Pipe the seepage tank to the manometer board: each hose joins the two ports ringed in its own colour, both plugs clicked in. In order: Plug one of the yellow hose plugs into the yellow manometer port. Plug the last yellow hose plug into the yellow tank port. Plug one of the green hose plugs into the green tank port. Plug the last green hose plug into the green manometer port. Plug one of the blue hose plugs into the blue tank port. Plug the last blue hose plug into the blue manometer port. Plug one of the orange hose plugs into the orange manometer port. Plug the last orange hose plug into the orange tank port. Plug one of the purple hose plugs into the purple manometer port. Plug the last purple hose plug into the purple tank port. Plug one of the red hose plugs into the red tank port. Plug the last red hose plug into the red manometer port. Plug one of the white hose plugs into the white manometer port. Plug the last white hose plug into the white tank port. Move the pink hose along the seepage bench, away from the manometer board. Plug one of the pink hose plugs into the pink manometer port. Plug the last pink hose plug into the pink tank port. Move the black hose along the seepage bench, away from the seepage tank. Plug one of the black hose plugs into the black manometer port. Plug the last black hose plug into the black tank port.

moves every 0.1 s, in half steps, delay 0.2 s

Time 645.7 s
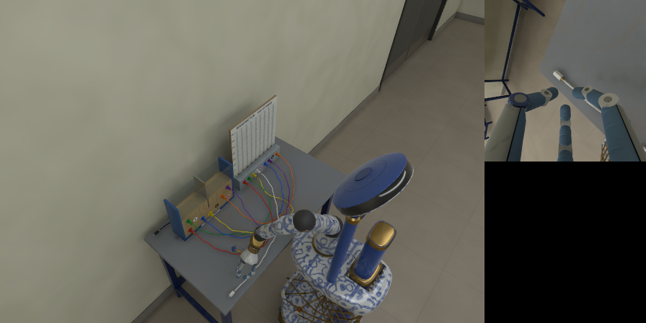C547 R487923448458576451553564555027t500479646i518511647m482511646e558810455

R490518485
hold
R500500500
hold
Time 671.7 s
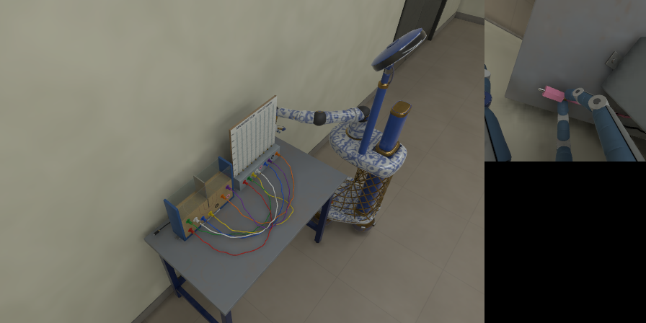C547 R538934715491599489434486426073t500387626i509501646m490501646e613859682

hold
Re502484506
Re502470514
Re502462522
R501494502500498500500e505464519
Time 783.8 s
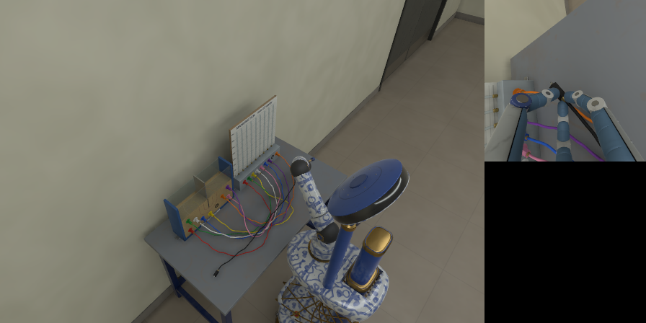C547 R579922636494574567505567426010t500481646i505503647m487503647e563821538

R449488532502458499500
R447490534501458502500
R450500534500458503500
R454510536500456503500
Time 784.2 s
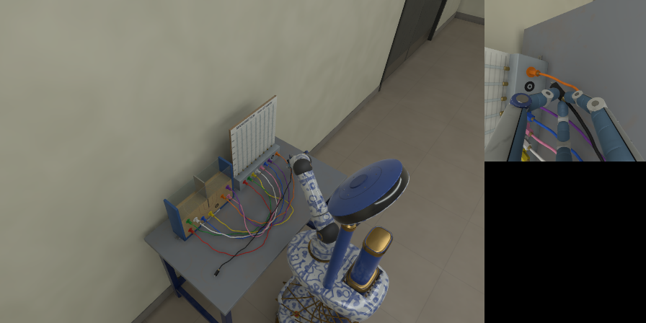C547 R567920643472574562532568434010t500481646i505504647m487503647e568824543

R460520536500456503500
R464526535501460502500
R467524533501470502500
R472518526500480503500
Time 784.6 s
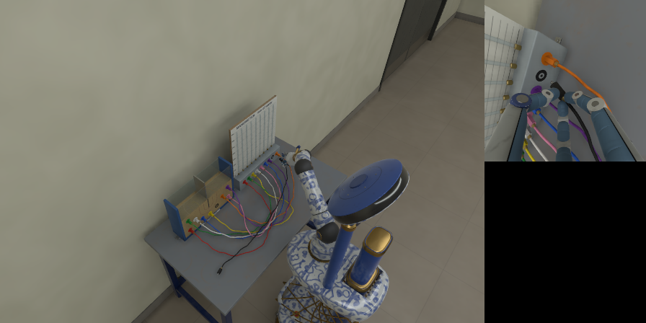C547 R557923651454574549551567446010t500481646i504504647m486503648e571835552

R483510517500490503500
R494502508501496502500
hold
hold
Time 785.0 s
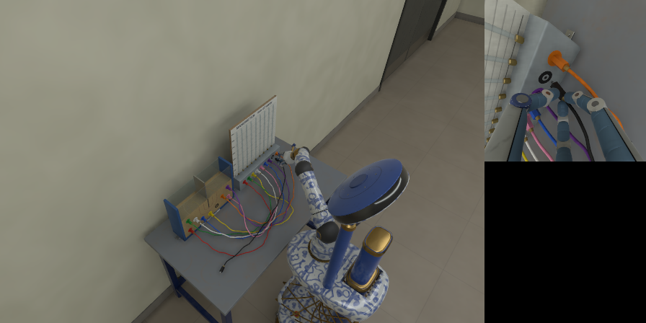C547 R553926654449574545555568451010t500481646i504504647m486503648e573841556

R500500500
hold
hold
R498494507503492503500
R497490513505486506500
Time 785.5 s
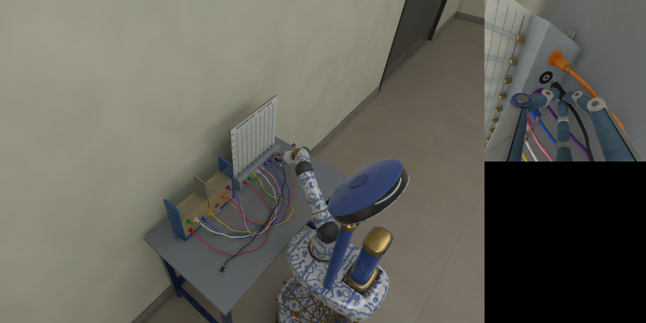C547 R553926654449573545555568452010t500481646i504504647m486503648e573842556

R497494513505490506500
R496498508
R493500504
R491500505
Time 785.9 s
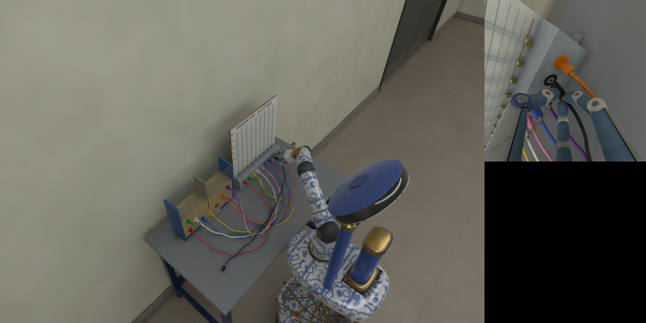C547 R552924657443570543556571457010t500481646i504504647m486503648e576844558

R492498506
R492498506
R494500505
R494500505
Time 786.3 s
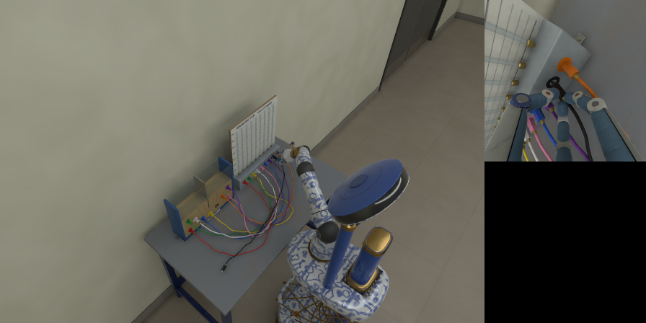C547 R551924658443570543556571457011t500481646i504505647m486504648e575846558

hold
hold
R497500503509500511500
R498502501517500520500
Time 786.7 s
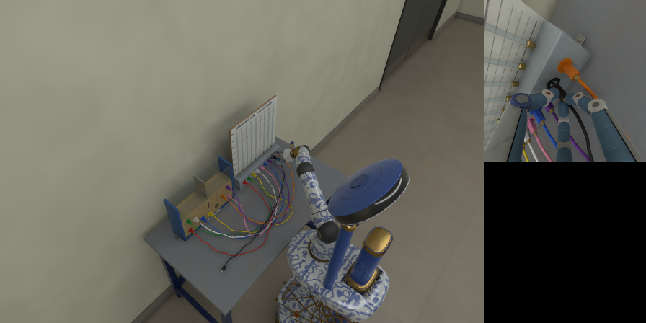C547 R551924658443570543556571457012t500481646i503507647m485505648e575846558

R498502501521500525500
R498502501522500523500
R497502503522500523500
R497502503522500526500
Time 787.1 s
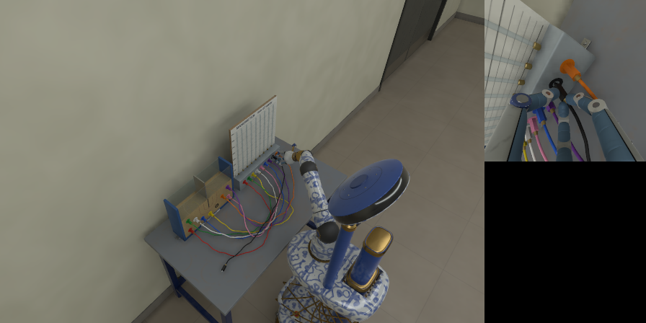C547 R551925658434555551544584468013t500481646i503508647m485506648e581845559

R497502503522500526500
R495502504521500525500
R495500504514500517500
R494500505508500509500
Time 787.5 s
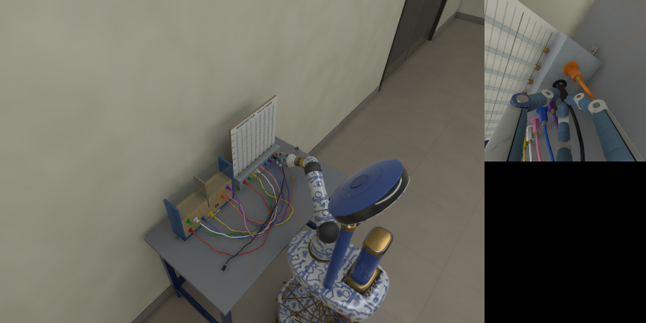C547 R551925658426535558529594481014t500481646i502509647m484505648e587850562

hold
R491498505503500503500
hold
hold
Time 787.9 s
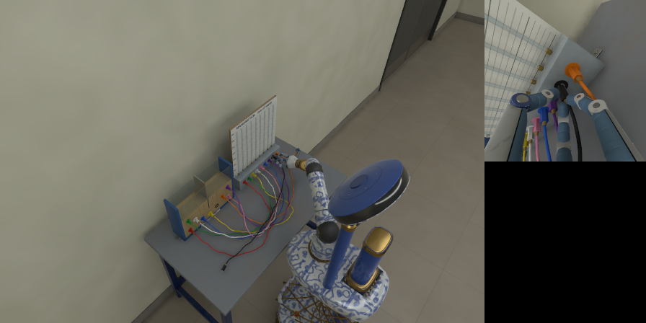C547 R551925658425530559526595484014t500481646i503509647m484505648e588851562

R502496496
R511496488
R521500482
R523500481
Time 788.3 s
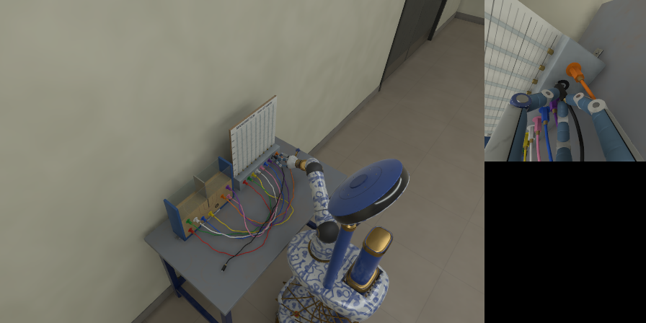C547 R552925657425530559525595485012t500481646i503507647m485503648e588850562

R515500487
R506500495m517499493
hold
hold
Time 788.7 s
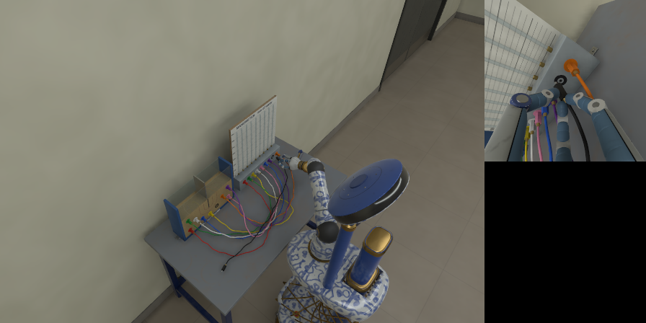C547 R555925654425529559525596485012t500481646i503507647m485503648e590849562

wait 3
R497498503490498488500
R494496505479494475500
R492494506476492471500
R492496506477492470500
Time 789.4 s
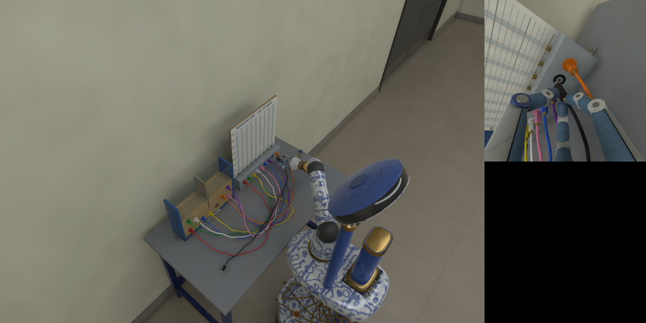C547 R555925654425533558528594482012t500481646i503507647m485503648e589848561

R492494506477492470500
R494494505478492471500
R495496504486496483500
hold
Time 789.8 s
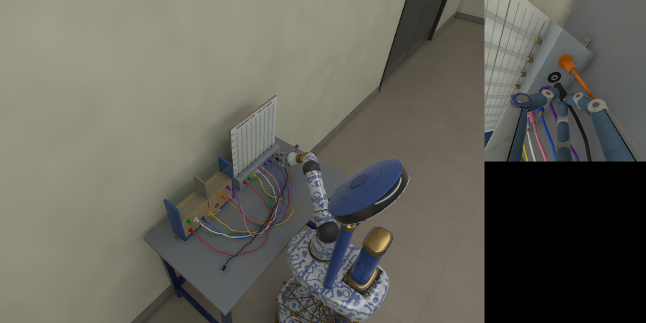C547 R554924655433561544551580468012t500481646i503507647m485503648e581846559

R500500500499500498500
hold
R498500501
hold
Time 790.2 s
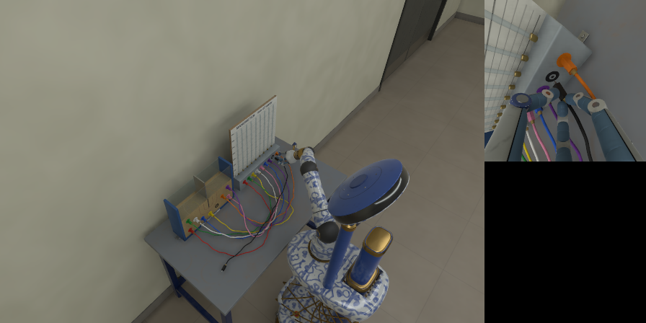C547 R553924655436566540556575465012t500481646i503507647m485503648e580846559

hold
hold
R494500505496498493500
R486500512493496488500
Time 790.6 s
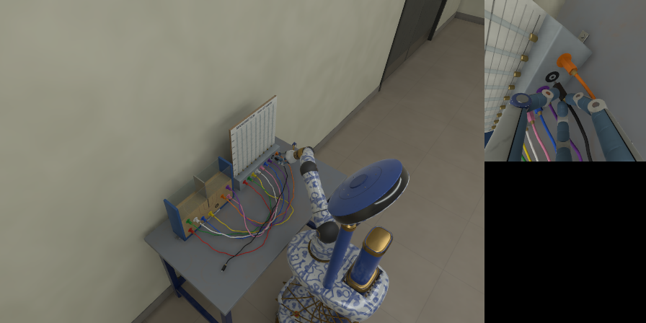C547 R553925656436566540556575465012t500481646i503507647m485503648e580846559

R486500512494496490500
R492500509
R495498507
R494498505
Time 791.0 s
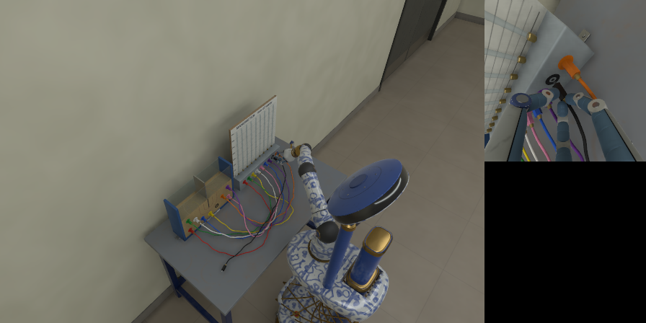C547 R551925658440571536561570463012t500481646i503507647m485503648e578850560

R492498506
R492500506
R492500506
hold
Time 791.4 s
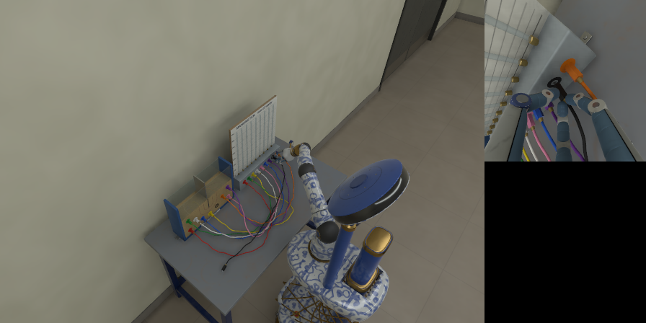C547 R550925659440572536561570463012t500481646i503508646m485504648e578851561

hold
hold
R495500504509500511500
R497500503518500521500
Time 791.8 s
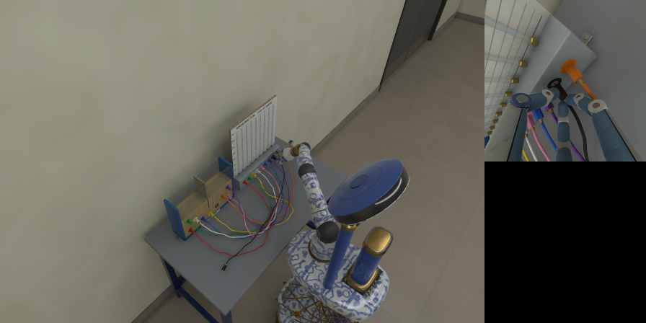C547 R550925659440572536561570463013t500481646i502509646m485505648e578852561

R498500501522500526500
R497502500522500526500
R496500501522500526500
R496500501523500525500
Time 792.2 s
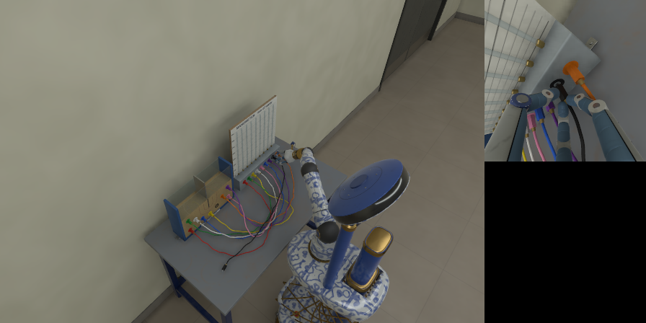C547 R550925659431558543551581472014t500481646i502510647m484505648e582850561

R494500502525502526500
R494500502522500526500
R493500504515500518500
R493498504509500511500
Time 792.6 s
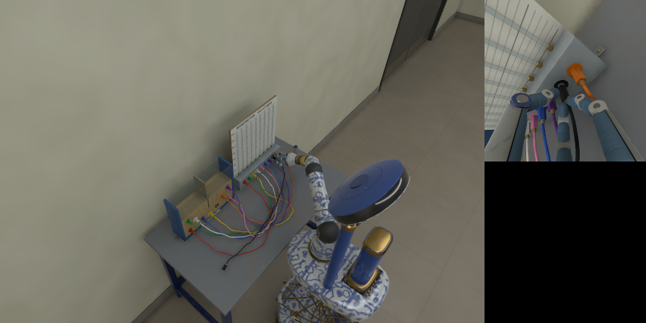C547 R550925659423538551536592486015t500481646i502510647m483506649e588852562

hold
R491498505
hold
hold
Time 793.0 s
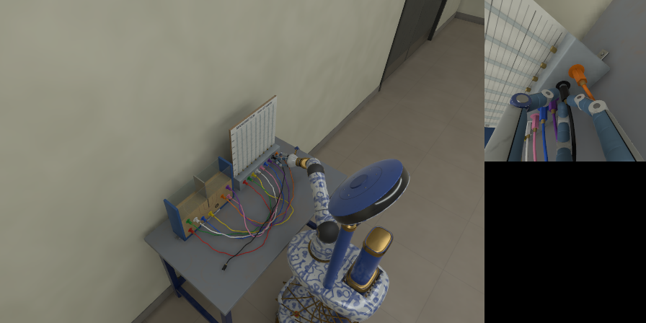C547 R551925659421531553530595490016t500481646i502510646m483505649e590855563

R490496506
hold
R488496507
hold
R486498509
R485498510
R482498510
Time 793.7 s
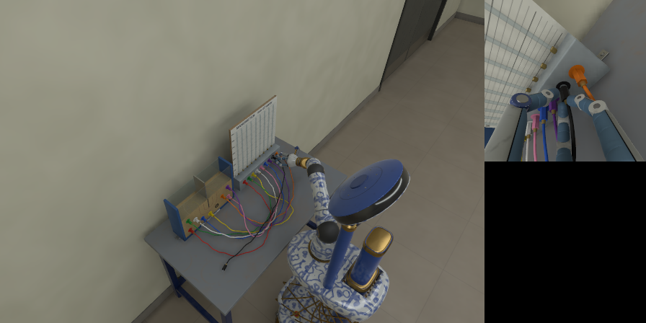C547 R551924659421531553530595490016t500481646i501511646m483506649e590855563

R482498510
hold
hold
R487498506
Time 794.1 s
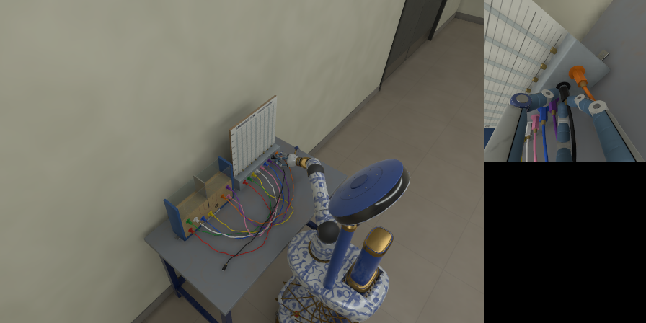C547 R550924659421531553531595490017t500481646i501511646m482506649e590855563

R491498502
R493498501
hold
hold
hold
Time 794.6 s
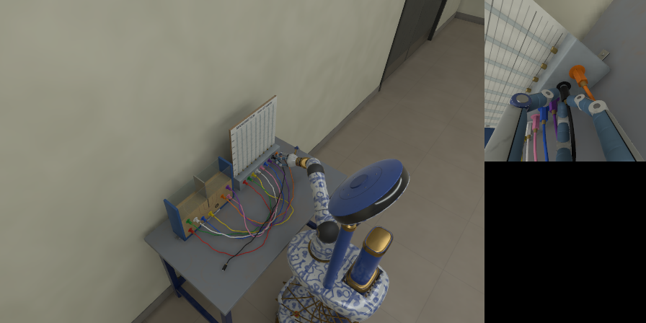C547 R550924659421531553530595490016t500481646i501510646m483505649e590855563

R491498505
R488498507
R483498511
R480498514
R477500516
R479500515
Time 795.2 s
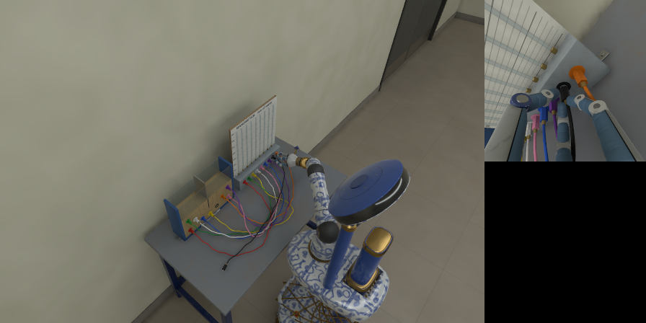C547 R550924659421531553530595490016t500481646i501511646m482505649e590855563

R476498515
hold
hold
R484498508
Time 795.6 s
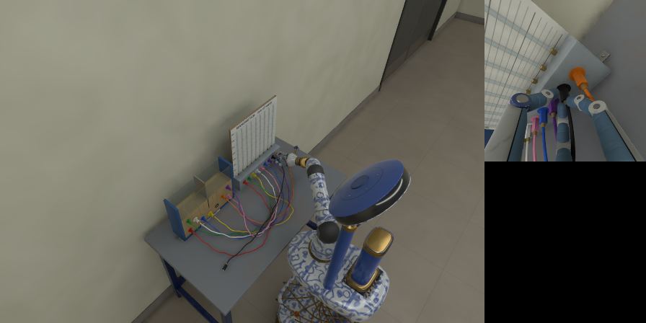C547 R550924660421531553531595490017t500481646i500511646m481505649e590856564

R488498502
R492498499
R493498501
hold
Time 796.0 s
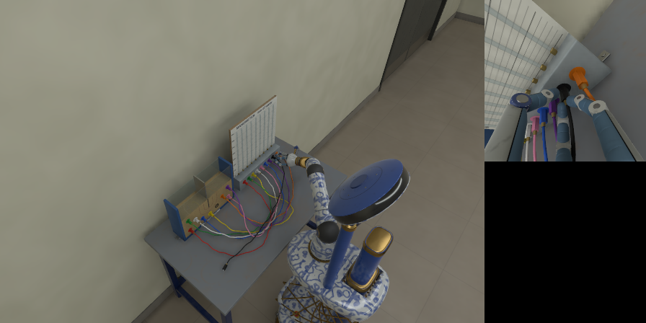C547 R550924660421531553531595490016t500481646i501510646m482505649e590855563

hold
R507492489t500499500i518500500m500505497
R522482474t500498501i522501500m499506497
R536462459500498500500t500498500i522502499m497507497
R536440452499494498500m497504500
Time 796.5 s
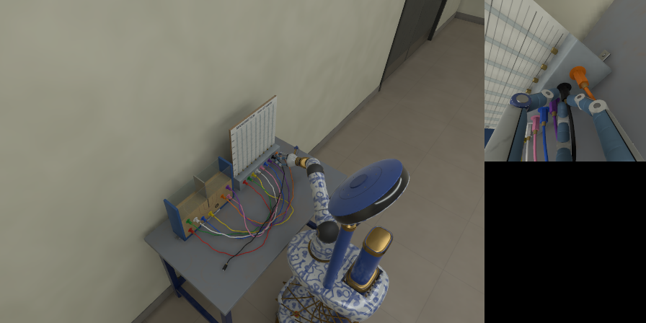C547 R550924659421530553530595491015t500481646i505510646m484506648e590854563

R511420444496484493500i501501501m498501501
R482406434494474490500i495500501
R460408424493468488500m500499501
R448420413493464485500
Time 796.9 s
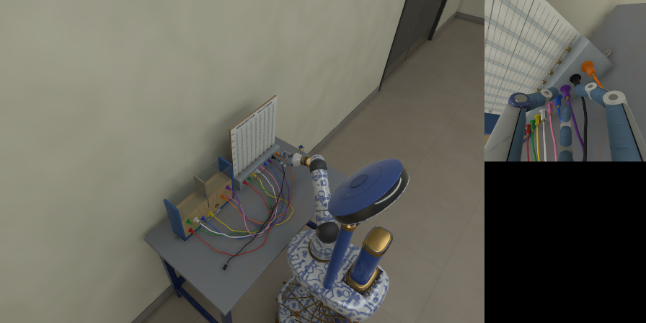C547 R555912649419532549532594492031t500479646i525511646m482512646e591840558

R441456404493464485500
R434488393494466487500i499500500
R432506387496466485500
R432508385496466485500
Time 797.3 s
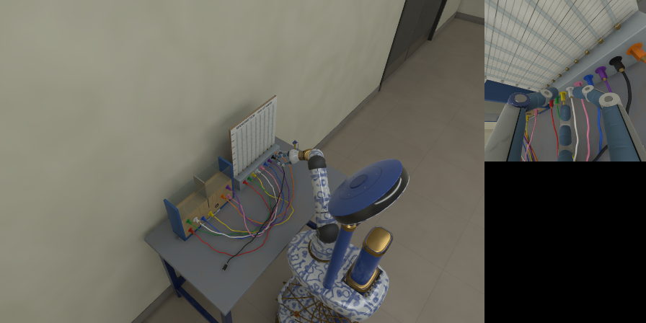C547 R545898631414542528543590496027t500479646i519511646m481511647e586824549

R432510385494464487500
R432512387494464487500
R432512385497466487500
R435512385498468488500
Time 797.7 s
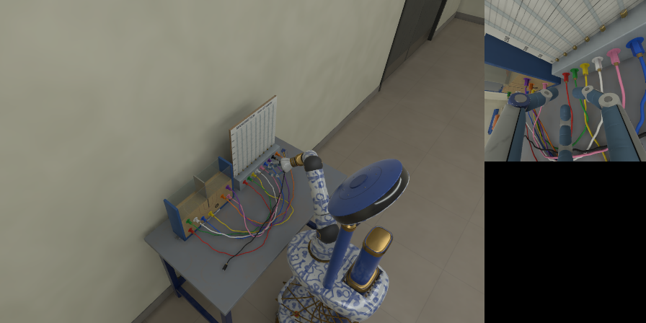C547 R529900603415552503553585506027t500479646i519511646m482511647e577814538

R437512381499466490500
R438512382501466492500
R439510384501466492500
R438512382501466492500
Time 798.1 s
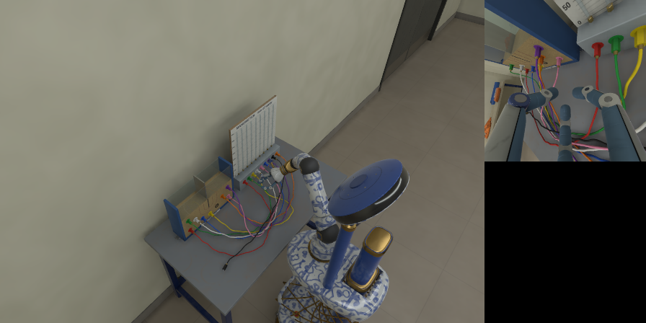C547 R517903581420558486556581517027t500479646i519511646m482511647e572810532

R438512382501468492500
R439510384501468492500
R442510384504468492500
R443512381504468492500
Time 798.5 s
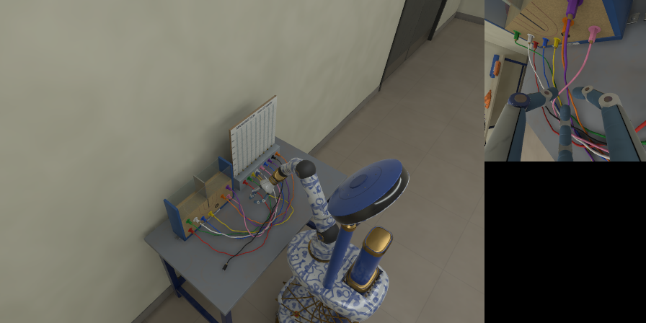C547 R504905556429563469555577531027t500479646i519511646m482511647e566807523

R445512381502468493500
R447512383502468493500
R445512381503468495500
R446510379503468495500
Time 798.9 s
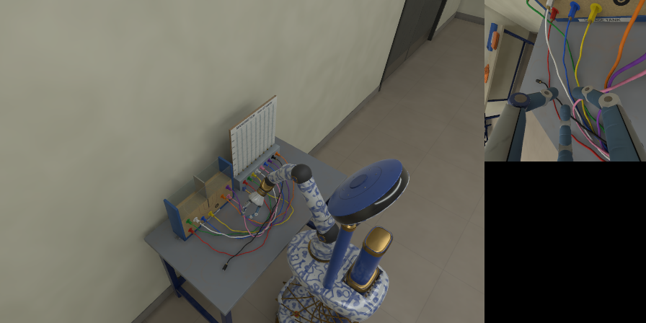C547 R491909527444568453550573547027t500479646i519511646m482511647e559805514

R448512385503470495500
R450516390503472495500
R458530402502476496500
R468546418502480496500
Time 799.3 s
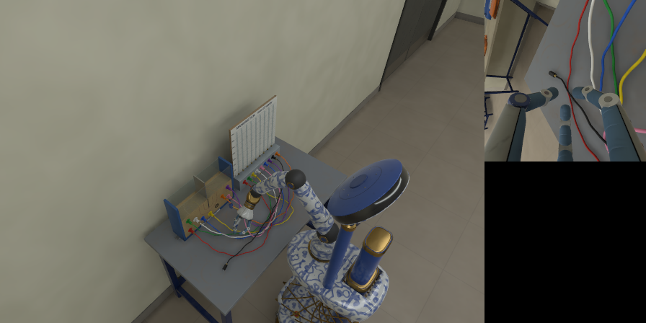C547 R481911505457572445542570558027t500479646i519511646m482511647e553806508

R477554438502486499500
R482552453502492499500
R486542465502496499500
R488532473
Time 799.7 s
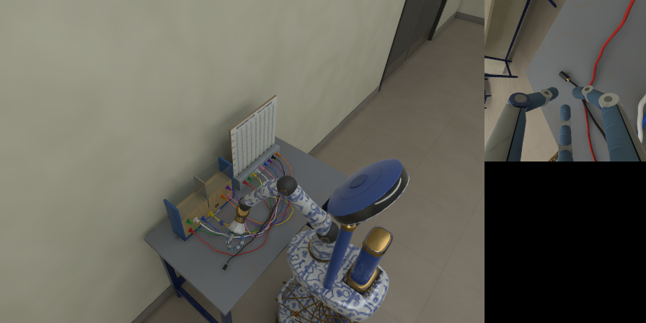C547 R474920487468574440534568565027t500479646i519511646m482511647e543813504

R493518485
R498508494
hold
R501500502500498500500
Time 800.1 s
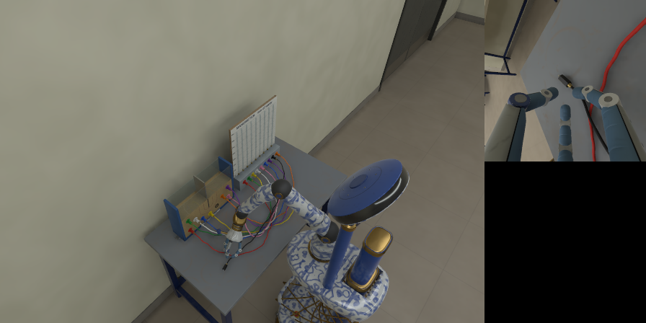C547 R471927481470574440534567566027t500479646i519511646m482511647e538817504

hold
R500500500500500500500
hold
hold
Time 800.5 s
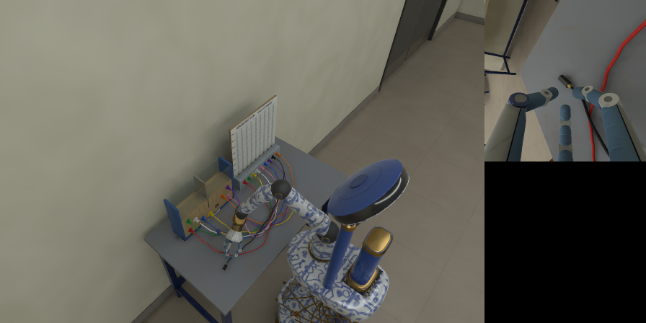C547 R471927481470574440533567567027t500479646i519511646m482511647e537817504

hold
R493516485
R484534469
R483542467500498500500
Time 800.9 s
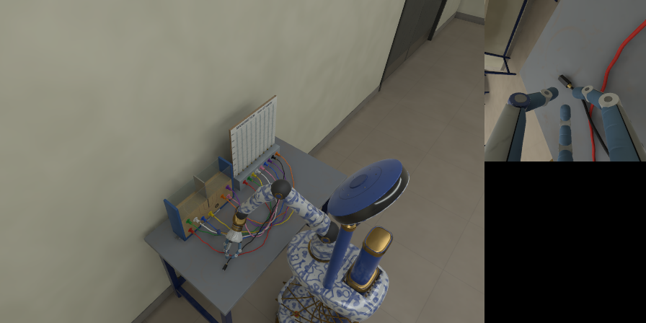C547 R471929480470574440533567566027t500479646i519511646m482511647e537818504

R488540476
R494534487
R498528494
R499516498
